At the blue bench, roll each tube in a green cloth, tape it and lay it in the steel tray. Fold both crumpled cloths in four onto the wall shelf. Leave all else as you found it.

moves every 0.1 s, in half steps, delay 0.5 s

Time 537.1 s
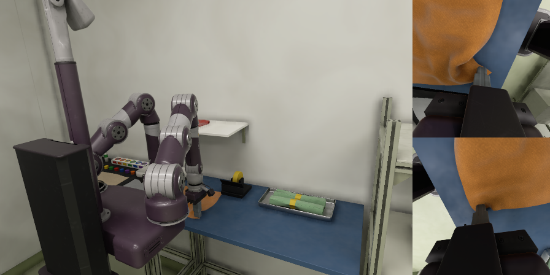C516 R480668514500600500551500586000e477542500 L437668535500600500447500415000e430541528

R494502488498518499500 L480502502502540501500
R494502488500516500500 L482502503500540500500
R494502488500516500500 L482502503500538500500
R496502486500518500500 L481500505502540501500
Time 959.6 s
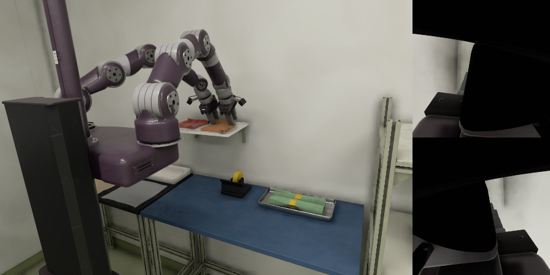C516 R529578575523587544544450575030e491489496 L507578588527587541456550425030e441496527

R500478500504500498500 L500480500504500498500
R495466493504500498500 L495466493
R492458491 L493458489
R492456488 L492456488501500498500
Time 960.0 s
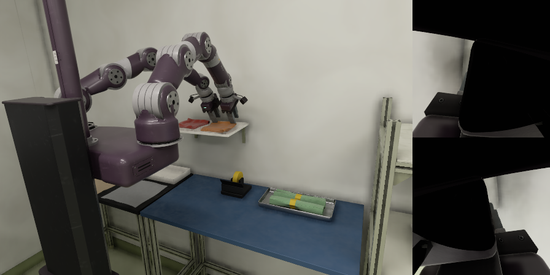C516 R531577579523586545544449574030e492492498 L509577592528586542456550426030e442500528

R490456484 L487458484500500500500
R483456476497500500500 L483456476499500502500
R480456471496500502500 L481454469496500502500
R483460471496500502500 L481460469496500502500
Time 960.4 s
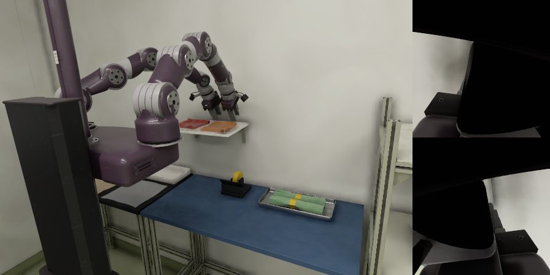C516 R531572580524585547543447573030e491488496 L509572593529585544457552427030e441496527

R484470475496500502500 L484470475496500502500
R490484487 L490484487
R495496496 L495496496
hold
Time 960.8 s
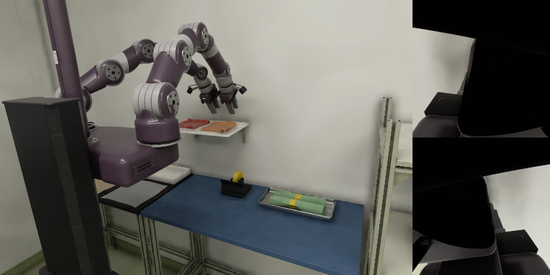C516 R530564577525585547543447573030e490482493 L508564590529585544457552427030e439489525

hold
R493492484499500502505 L484492487499500502505
R484486466499500502514 L466486475499500502514
R476480447499500502500 L448480463499500502500
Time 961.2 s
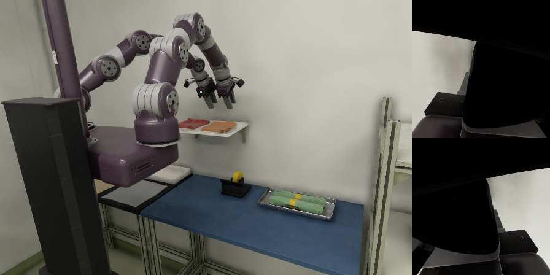C516 R527557572524586545544449574030e488477489 L505557585528586542456550426030e436483522

R470480435496500502510 L434480457496500502510
R470482429495500503500 L428482455495500503500
R471486431492500504509 L427486457493500505509
R473492432492500504500 L425492455493498505500
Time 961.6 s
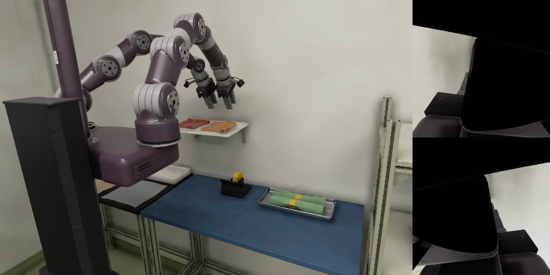C516 R526557571523587544544450575044e487474486 L503557584527587541456549425044e434480520

R472496429492500504507 L424496457491498505508
R471498425491500505500 L423498456491500505500
R471498425491500505508 L422498453491500505507
R470502422489500507500 L418500452489500507500
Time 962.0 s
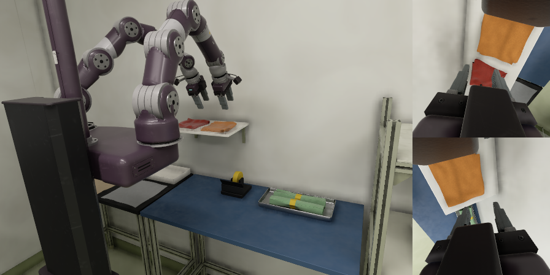C516 R521553557522588542545453576063e483466477 L490553575526588539455547424063e424468514

R471502421489502507508 L417502454488500508508
R473504422487500507500 L418504455488500508500
R473506425487500507504 L420506456488500508504
R476506437488500506500 L432506463488500508500
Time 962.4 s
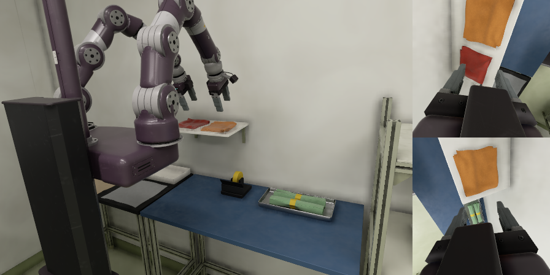C516 R516553544519590538546457578070e480461469 L476553567524590535454543422071e417462510

R484506453491500505500 L450504473489498507500
R492504475 L474502484
R498500490 L489502494
hold
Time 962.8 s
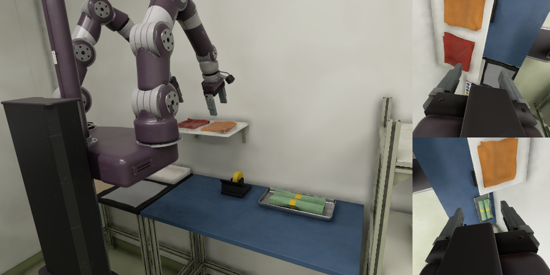C516 R510553528515594531548465581086e476456460 L459553557520594529452535419086e407456504

hold
hold
hold
hold
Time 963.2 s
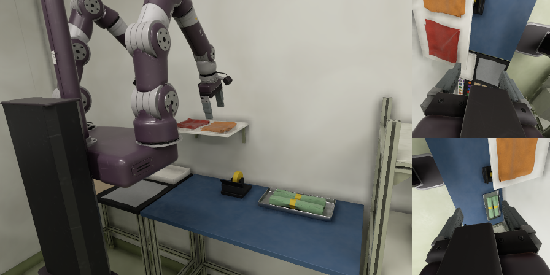C516 R506554517512596526549472583090e474455455 L448554551516596523451528417090e402453501

hold
hold
hold
hold
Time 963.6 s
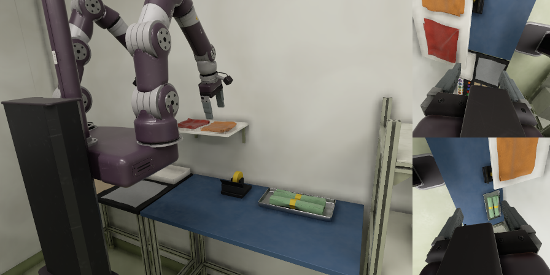C516 R507554518512596525549472583090e474455455 L448554552516596522451527417090e402453501

hold
hold
hold
hold
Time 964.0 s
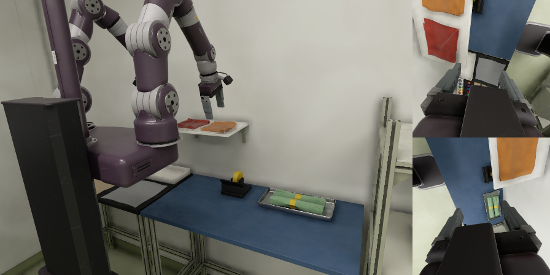C516 R506554518512596525549472583090e474455455 L448554552516596522451527417090e402453501

hold
hold
hold
hold
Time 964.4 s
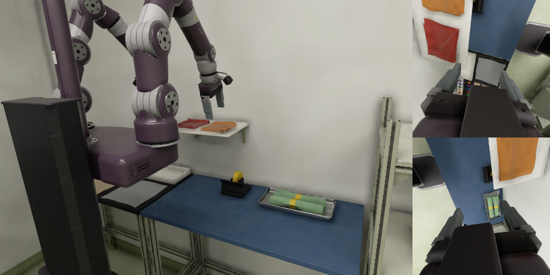C516 R506554518512596525549472583090e474455455 L448554552516596522451527417090e402453501

done
